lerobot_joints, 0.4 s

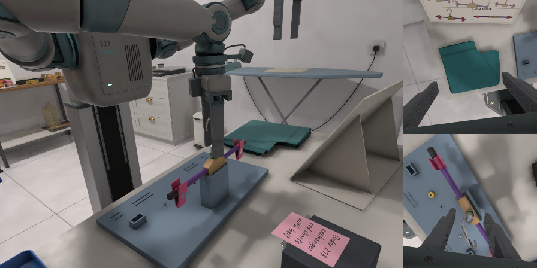R joints 102 27 -102 101 -81 82 -161, 595 -92 166, 0 0 -100, 81 -58 0, 56. L joints 125 54 -101 96 -67 106 -137, 560 369 396, 0 0 -100, 0 -100 0, 128. Torso joints 632. Camera 918 -494 396, -62 70 -36, 76 65 -5
{"right_j1.pos": 101.7, "right_j2.pos": 26.5, "right_j3.pos": -101.9, "right_j4.pos": 101.3, "right_j5.pos": -81.5, "right_j6.pos": 81.6, "right_j7.pos": -161.2, "right_grip.pos": 44, "left_j1.pos": 125.5, "left_j2.pos": 53.8, "left_j3.pos": -100.9, "left_j4.pos": 95.9, "left_j5.pos": -67.3, "left_j6.pos": 105.6, "left_j7.pos": -136.7, "left_grip.pos": 100, "t1.pos": 632.5}

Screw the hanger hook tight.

{"right_j1.pos": 101.6, "right_j2.pos": 26.7, "right_j3.pos": -101.8, "right_j4.pos": 101.5, "right_j5.pos": -81.7, "right_j6.pos": 81.4, "right_j7.pos": -161.6, "right_grip.pos": 0, "left_j1.pos": 125.4, "left_j2.pos": 53.8, "left_j3.pos": -100.9, "left_j4.pos": 95.9, "left_j5.pos": -67.3, "left_j6.pos": 105.6, "left_j7.pos": -136.7, "left_grip.pos": 100, "t1.pos": 632.5}
